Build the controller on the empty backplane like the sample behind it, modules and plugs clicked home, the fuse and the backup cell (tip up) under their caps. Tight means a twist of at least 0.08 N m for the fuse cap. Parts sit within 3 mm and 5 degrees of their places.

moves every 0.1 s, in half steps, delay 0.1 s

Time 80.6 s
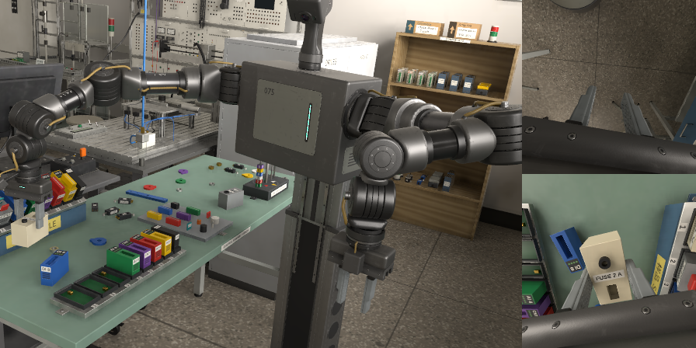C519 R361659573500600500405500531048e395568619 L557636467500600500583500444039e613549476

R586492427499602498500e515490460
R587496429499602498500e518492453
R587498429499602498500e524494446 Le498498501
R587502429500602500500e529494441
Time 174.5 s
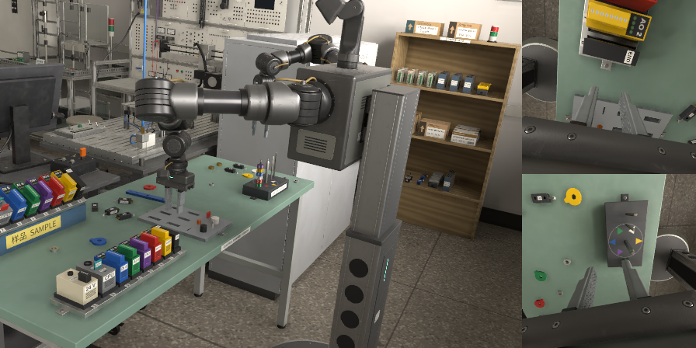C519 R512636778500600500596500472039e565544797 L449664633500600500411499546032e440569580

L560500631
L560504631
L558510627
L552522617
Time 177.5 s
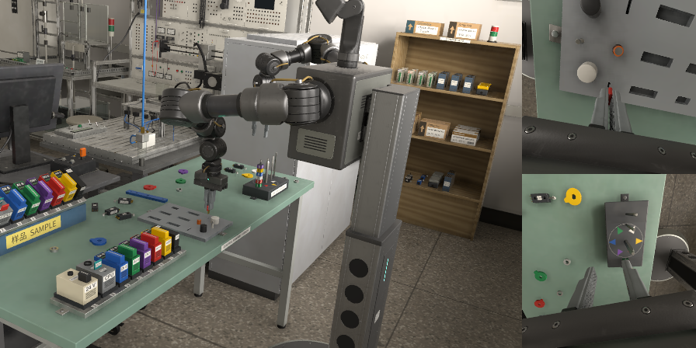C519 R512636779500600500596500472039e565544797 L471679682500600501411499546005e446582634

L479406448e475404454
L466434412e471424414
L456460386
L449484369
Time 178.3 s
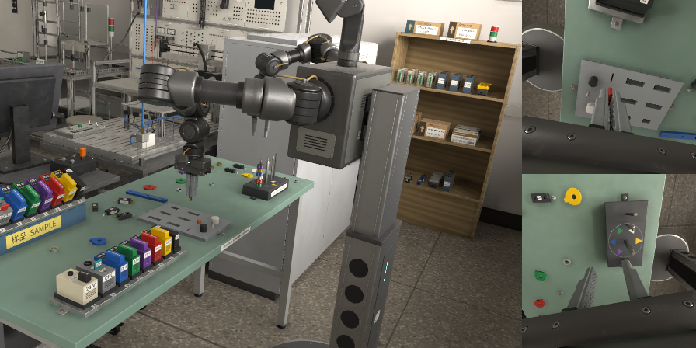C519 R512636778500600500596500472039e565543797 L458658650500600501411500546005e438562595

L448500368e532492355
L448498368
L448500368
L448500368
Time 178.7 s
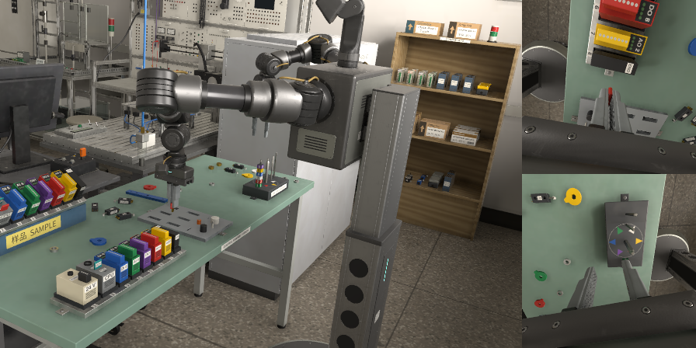C519 R512636778500600500596500472039e565544797 L446658620500600501411500546005e444561566

L448500368
L448500368
L449500369
L447500370
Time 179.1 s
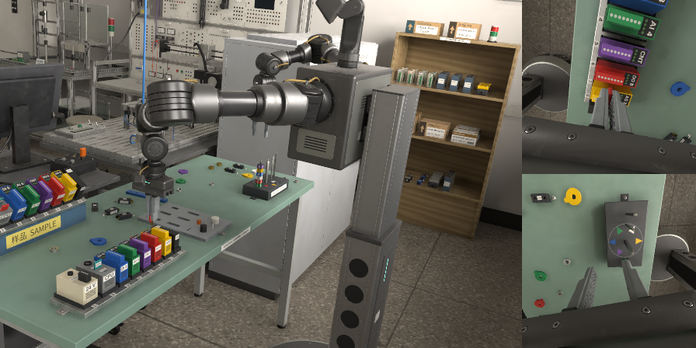C519 R512636778500600500596500472039e565544797 L437658596500600501411500546005e457563542

L447500370
L446500368
L448504372
L456512390
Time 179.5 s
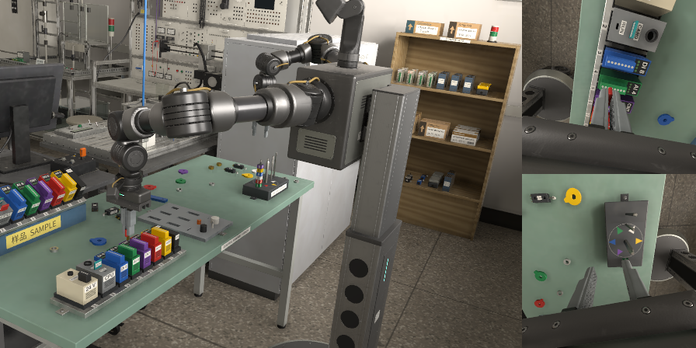C519 R512636778500600500596500472039e565544797 L425658567500600501411500545005e467566530

L464524413
L477542449
L490552483e486504513
L498538501
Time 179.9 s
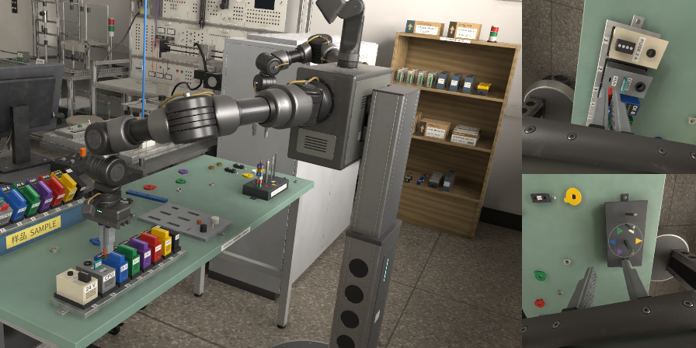C519 R512636778500600500596500472039e565544797 L418663548500600501411500545005e469567528

hold
L501500502
hold
hold
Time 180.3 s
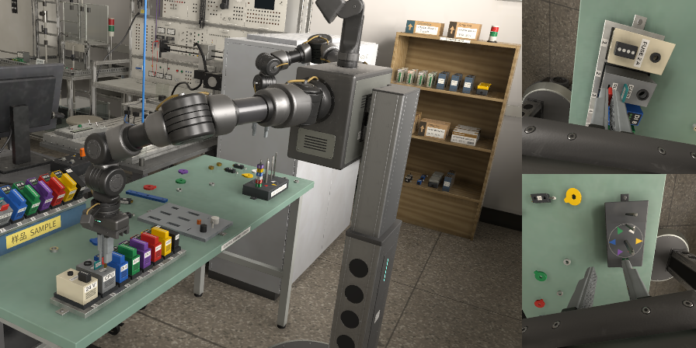C519 R512636779500600500596500472039e565544797 L418668548500600500411500546005e467568530

L501506502
L499512503
L501516502
L500516500
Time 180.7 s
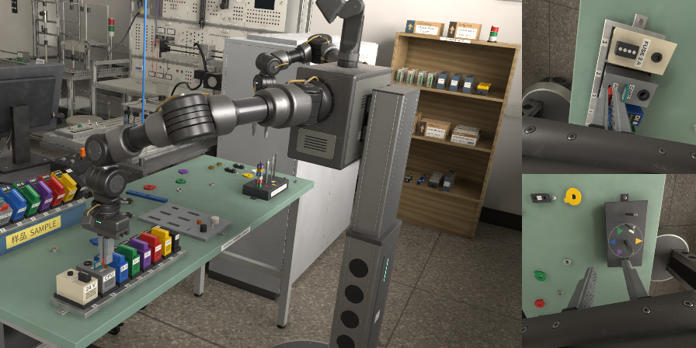C519 R512636778500600500596500472039e565544797 L418669548500600500411500546005e467568530

hold
hold
hold
L500508500
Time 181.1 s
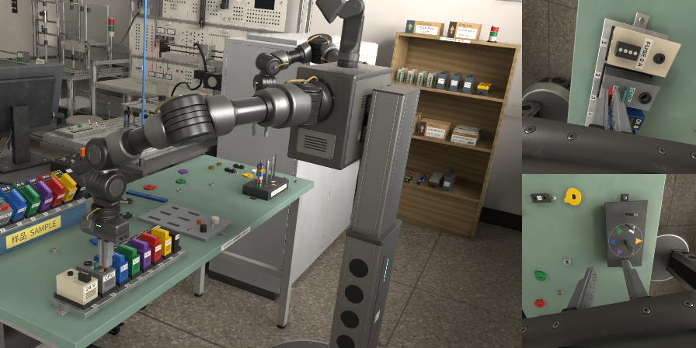C519 R512636778500600500596500472039e565544797 L417671548500600500411500546005e466568531

L500518500
L500524500
L500522500
L500516500
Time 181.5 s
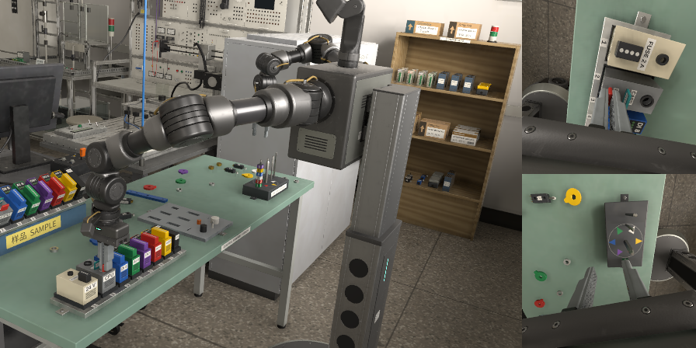C519 R512636779500600500596500472039e565544797 L418673548500600500411500546005e466569532

L500516500
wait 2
L500506500
L502500499
L500498500
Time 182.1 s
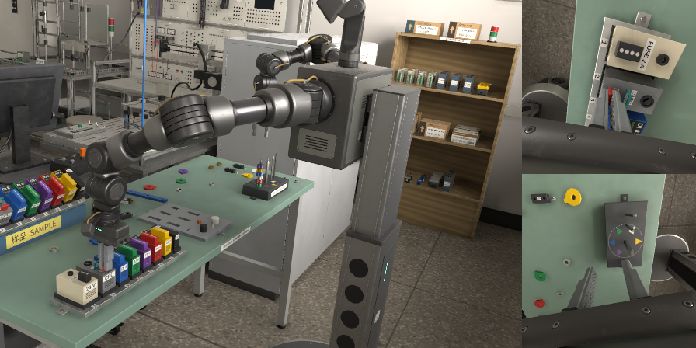C519 R512636779500600500596500472039e565544797 L418673548500600500411500546005e465569532

hold
hold
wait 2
L500498500500500500510
L500500500
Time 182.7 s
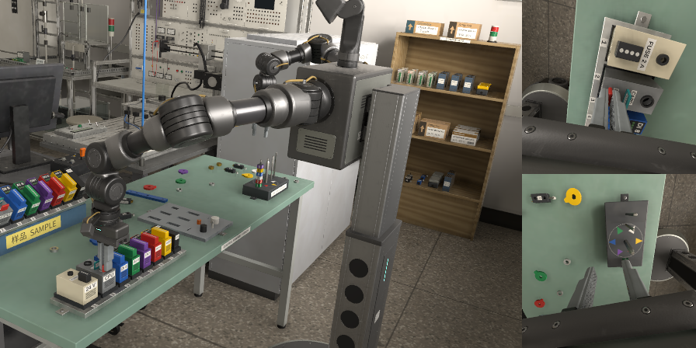C519 R512636778500600500596500472039e565544797 L418673548500600500411500546005e466569531

hold
L501496502
L502476504
L506454515500500500517
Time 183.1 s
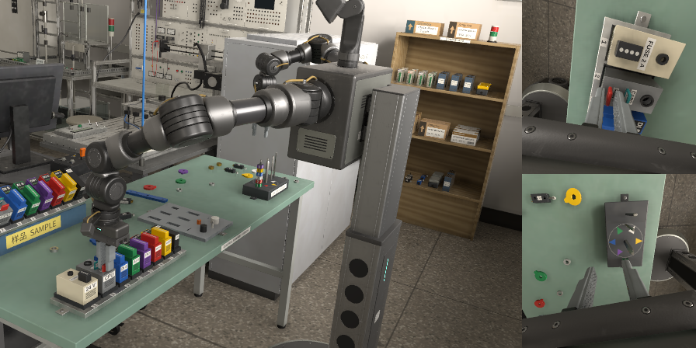C519 R512636779500600500596500472039e565544797 L418673549500600500411500546015e466569531

L527452551
L548464588
L560482616
L563492628
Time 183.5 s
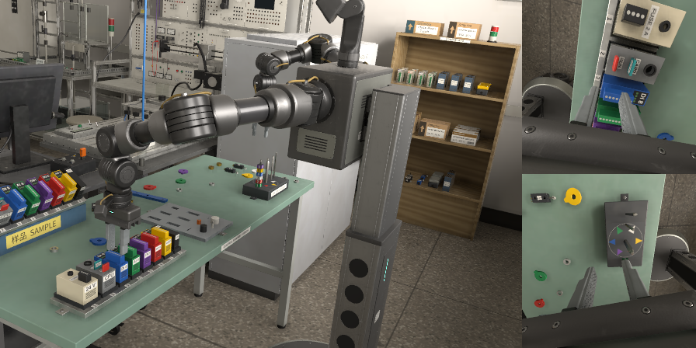C519 R512636778500600500596500472039e565544797 L424664560500600500411500546032e468567529

L566500630
L566500630
L568500630
L568500630e436500583
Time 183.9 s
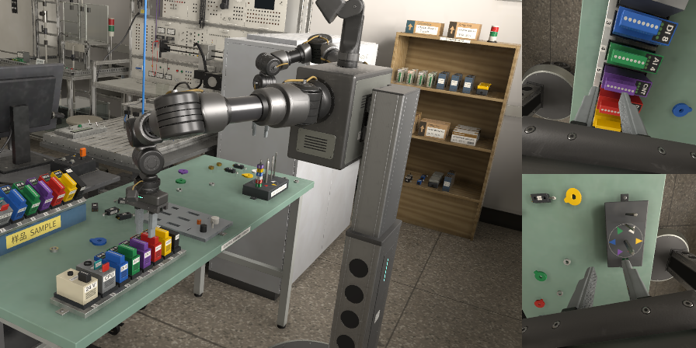C519 R512636778500600500596500472039e565544797 L437664586499600500411500546032e461567536

L568502630e433502600
L566500630e433504615
L566500630e436506629
L565500629e444506641
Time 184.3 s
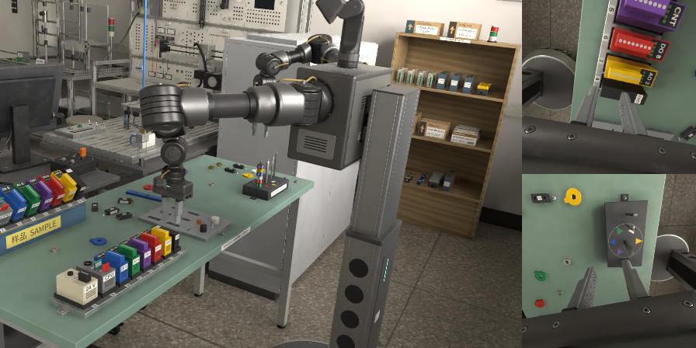C519 R512636779500600500596500472039e565544797 L451664612500600500411500546032e448568555

L567500628e454508654
L567502628e467508663
L566502630e480514664
L565508627e497518661
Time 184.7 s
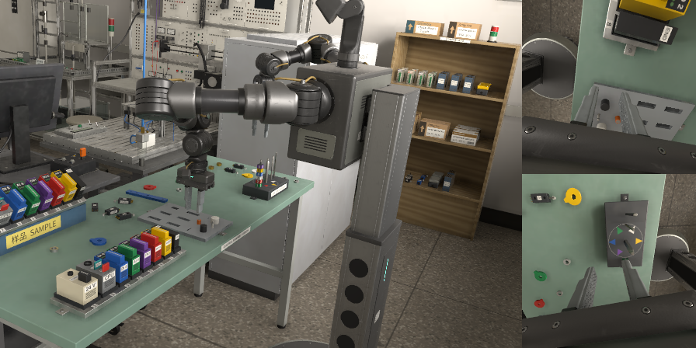C519 R512636778500600500596500472039e565544797 L464664638500600500411500546032e439569586

L558524612e510532642
L549540592e516536615
L531556561e517546573
L516560530e514548537
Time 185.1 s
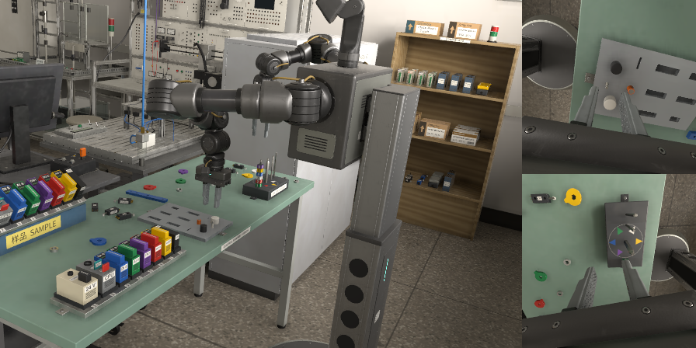C519 R512636779500600500596500472039e565544797 L475670660500600500411500546032e440575615

L504542509e509536511
hold
hold
hold
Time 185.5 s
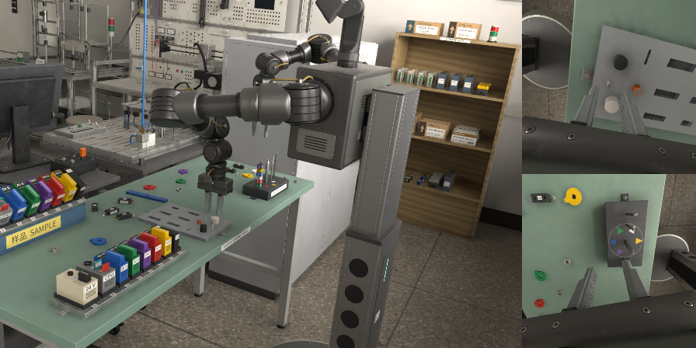C519 R512636778500600500596500472039e565544797 L476677662500600500411500546032e442582620

hold
L500520500
L500540500500500500489
L501550497
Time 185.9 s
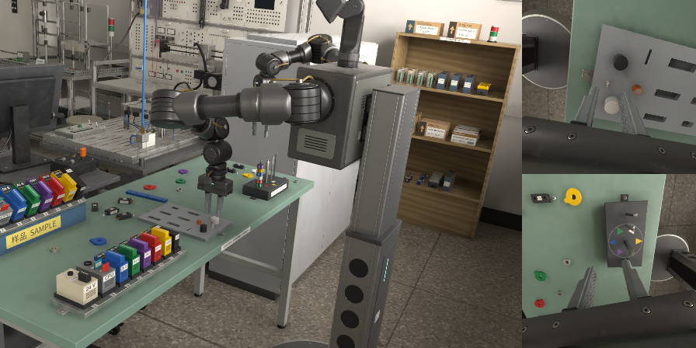C519 R512636779500600500596500472039e565544797 L476680662500600500411500546032e442582620

L500542500
L500526500
hold
hold
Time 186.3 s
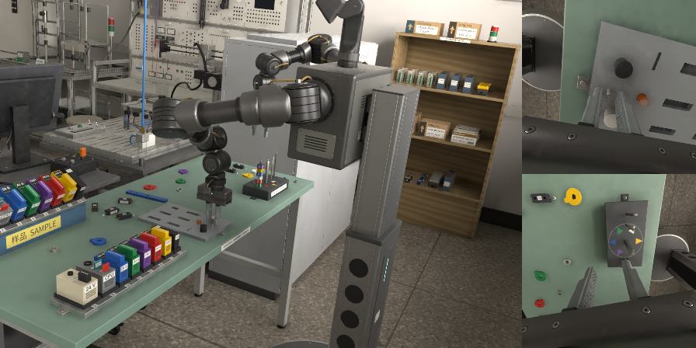C519 R512636779500600500596500472039e565544797 L476687662500600500411500546021e443589620

L502500499500500500479
hold
hold
L500500500
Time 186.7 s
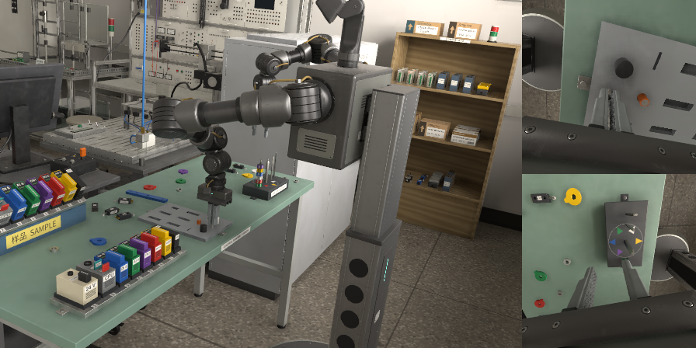C519 R512636779500600500596500472039e565544797 L477687662500600500411500546005e443589620

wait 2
L500476500
L500448500
L500414500
L498398496e488406507
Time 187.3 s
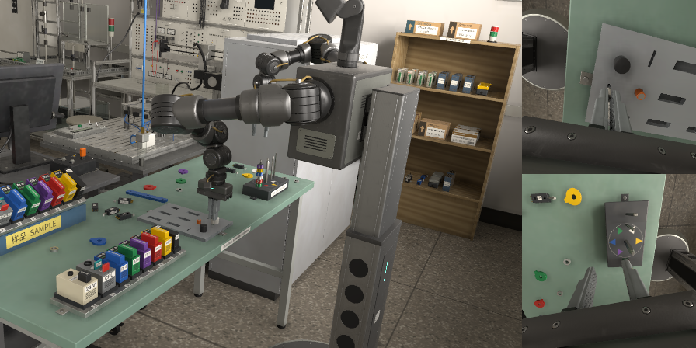C519 R512636779500600500596500472039e565544797 L476680662500600500411500546005e442586620

L487396480e487388490
Re500500500 L473404457e485396452
L453432422e485434402
L435460397e488460363
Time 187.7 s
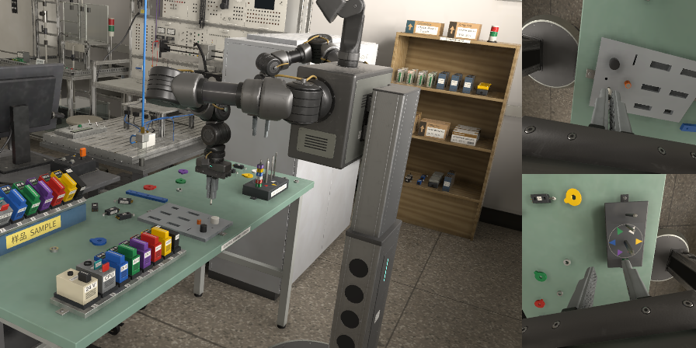C519 R512636779500600500596500472039e565543797 L473660657500600500411499546005e440566616

L426482382e498482341
L423492381e510492340
L425500380e523494350
L424500383
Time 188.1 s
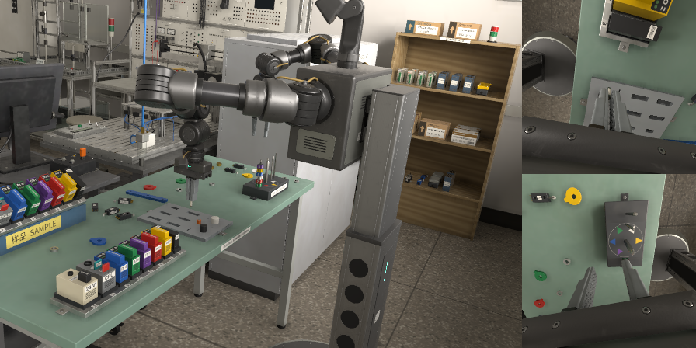C519 R512636778500600500596500472039e565544797 L460656636500600500411500546005e439561586

L426502382
L425500380
L423500381
L423500381
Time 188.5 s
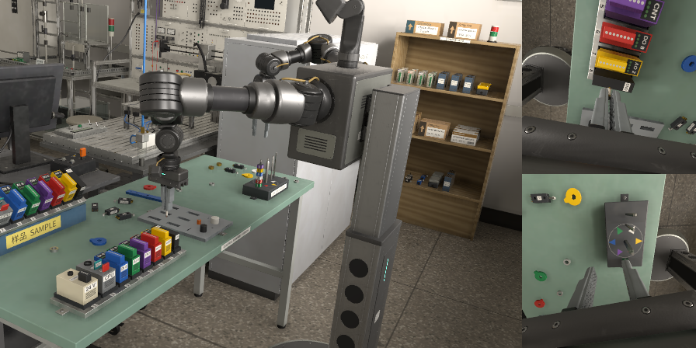C519 R512636779500600500596500472039e565544797 L443656610500600500411500546005e447561558

L424500383
L424498383
L424498383
L424500383
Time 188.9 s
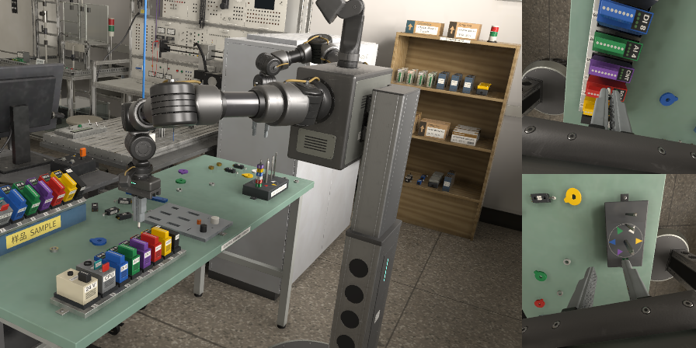C519 R512636778500600500596500472039e565544797 L429656589501600500411500546005e457563541

L424500383
L422500383e507498490
L422500383e494494507
L424502387
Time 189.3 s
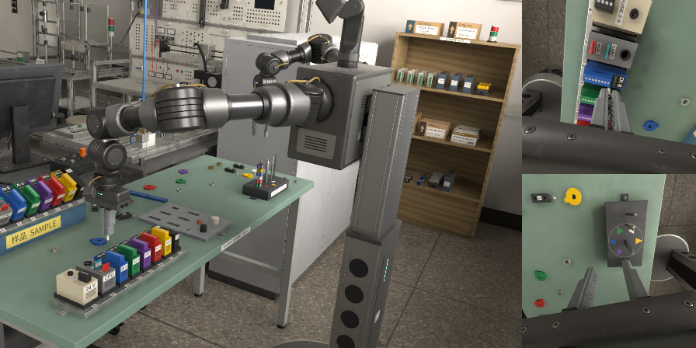C519 R512636778500600500596500472039e565544797 L412657562501600501411500545005e462564536

L430506395
L439514411
L461532445
L479548477
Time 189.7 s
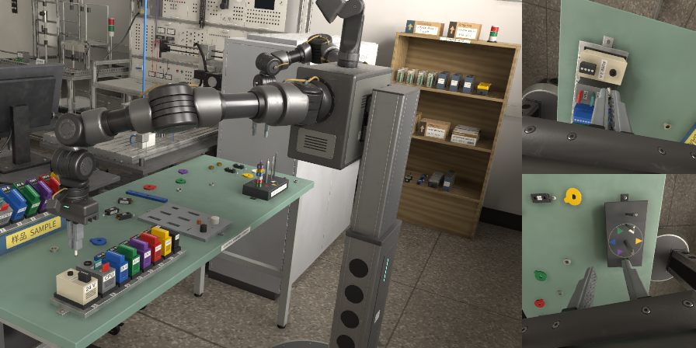C519 R512636778500600500596500472039e565544797 L399658542500600501411500545005e457565541

L495538498
L499516503
hold
hold
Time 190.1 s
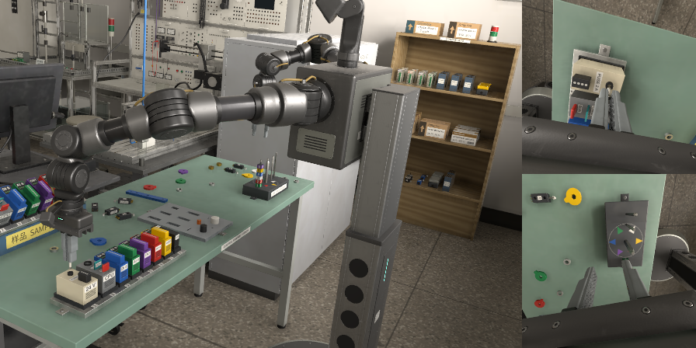C519 R512636779500600500596500472039e565544797 L398665540500600500411500546005e454569545

L499500503
L499502503
L499508503
L499514503
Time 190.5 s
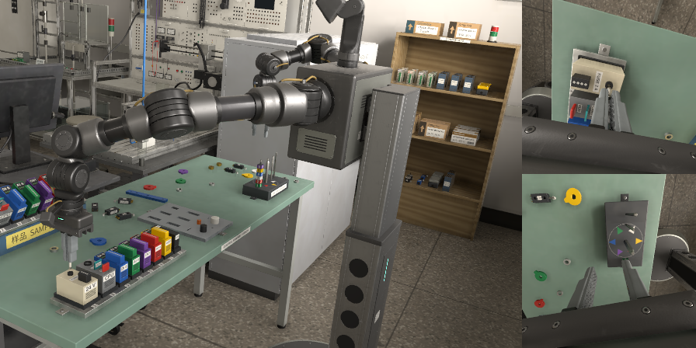C519 R512636779500600500596500472039e565544797 L398665540500600500411500546005e454569545

L500516500
L500516500
hold
L500504500
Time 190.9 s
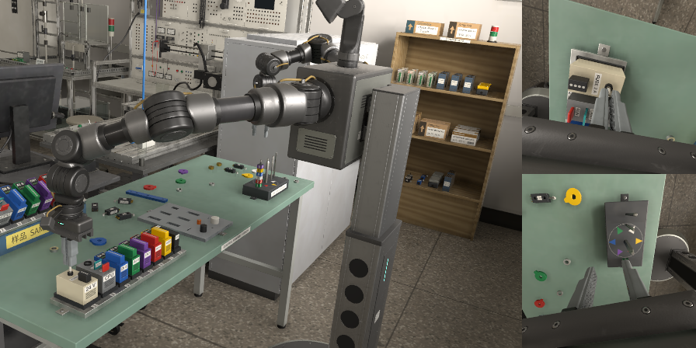C519 R512636778500600500596500472039e565544797 L398668540500600500411500546005e454571546

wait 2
L500508500
L500516500
L500522500
L501522502
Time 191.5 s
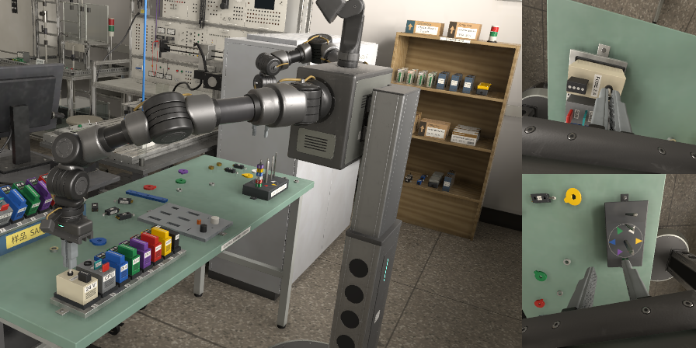C519 R512636779500600500596500472039e565544797 L398670540500600500411500546005e453572547

L501514502
hold
hold
hold
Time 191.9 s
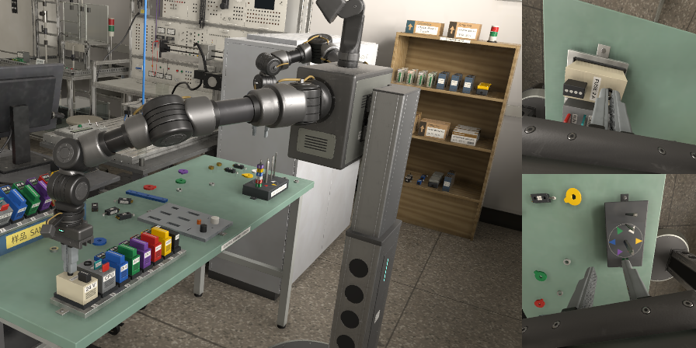C519 R512636779500600500596500472039e565544797 L398672540500600500411500546005e453574548

L498502501500500500510
L498500501
hold
L500496500
L503476503
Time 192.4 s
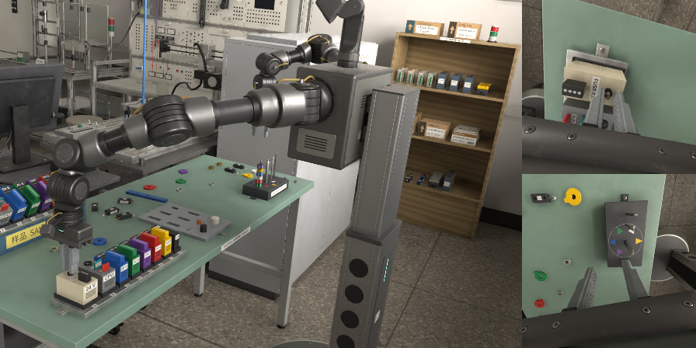C519 R512636779500600500596500472039e565544797 L398673541500600500411500546015e453574548

L510456513
L528456544
L550470579500498500532
L566484604
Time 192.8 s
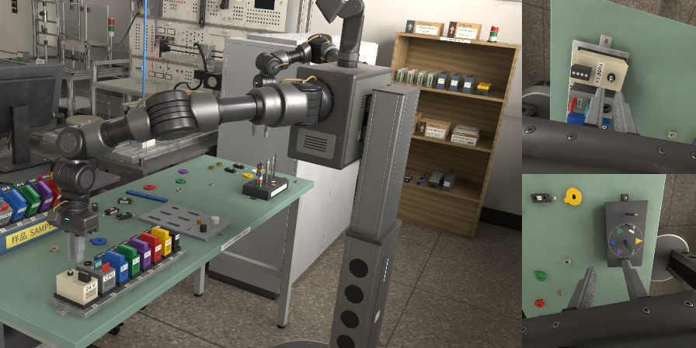C519 R512636778500600500596500472039e565544797 L401666546500600500411500546015e456569543

L572492613502496499500
L573498616
L574500618501496497500e494494507
L574500618499496498500e481496521
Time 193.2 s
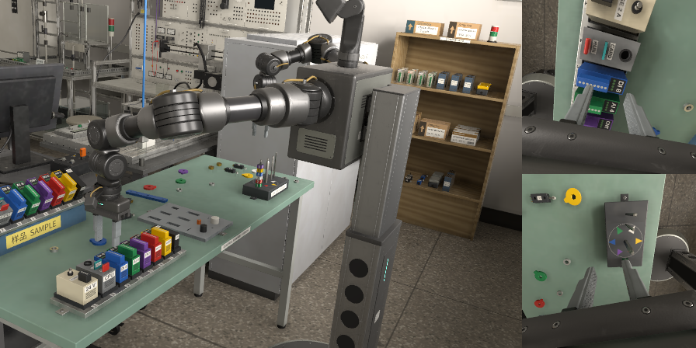C519 R512636778500600500596500472039e565544797 L415664569499600500410499544047e460568537

L574500618e472496532
L573502616502496499500
L574500618
L575500616501496497500
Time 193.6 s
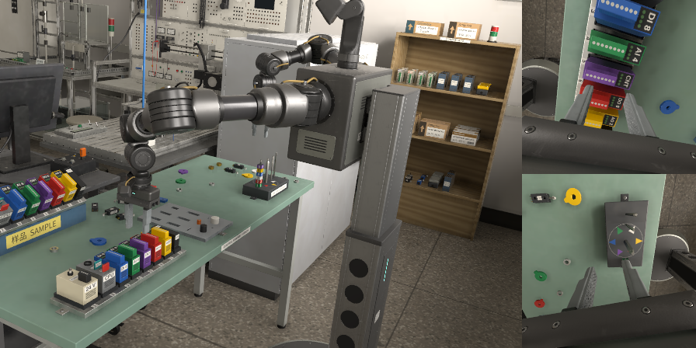C519 R512636779500600500596500472039e565544797 L428664589499600500409499542047e456567543

L573500616
L574502618499496498500e449504597
L574502618e450502610
L574500618502496499500e457506620
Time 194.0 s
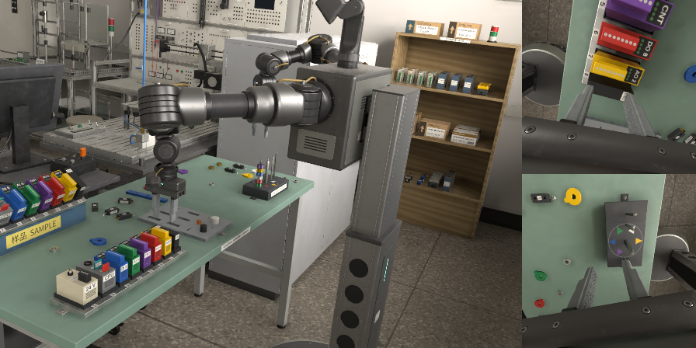C519 R512636778500600500596500472039e565544797 L445664615500600499408500539047e447568559

L575502616e464508632
L574506614500496500500e471516637
L572512613e481518644
L561526600
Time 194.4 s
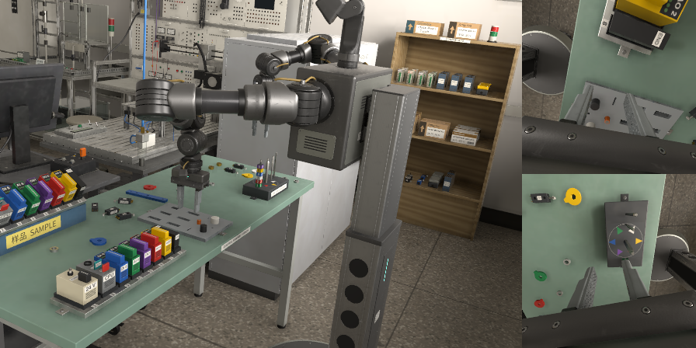C519 R512636778500600500596500472039e565544797 L458665636499600500407500537047e439570585

L551542580502498499500
L532554552
L516558526
L505540507
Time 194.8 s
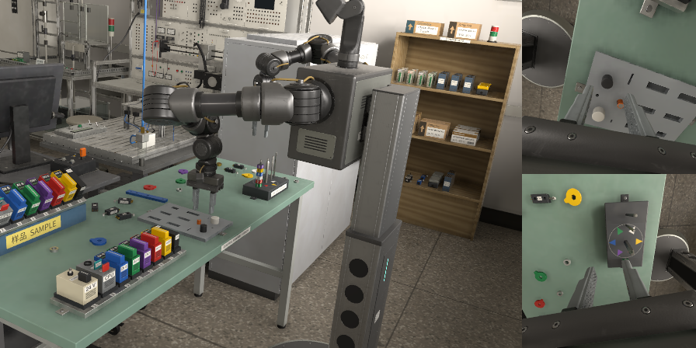C519 R512636779500600500596500472039e565544797 L469674653500600500407500536047e439578607

hold
L500500500500500500500
hold
hold
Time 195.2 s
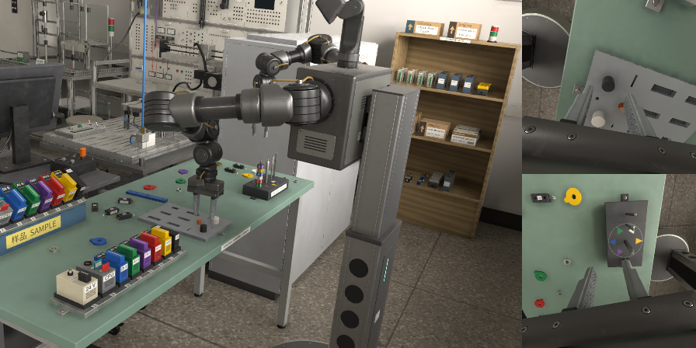C519 R512636778500600500596500472039e565544797 L469677654500600500407500536047e440582608

L501524497
L501548497500500500490
L501560497
L500550500
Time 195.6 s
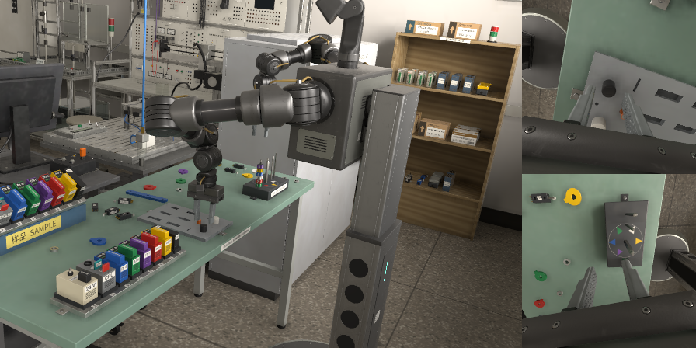C519 R512636778500600500596500472039e565544797 L470683654500600500407500536037e440585608

L500530500
hold
hold
L502500499500500500482
hold
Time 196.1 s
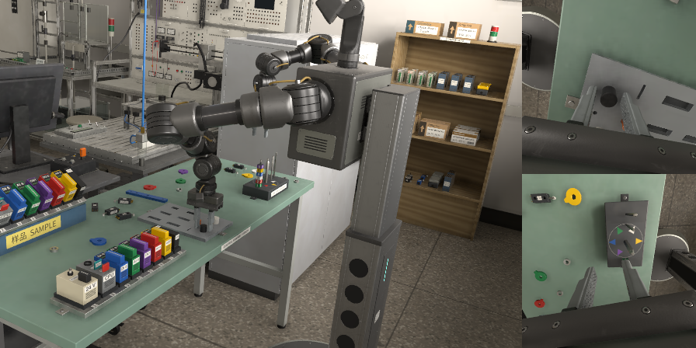C519 R512636779500600500596500472039e565544797 L470689654500600500407500536037e442590608

hold
hold
hold
hold
L500476500500500500495
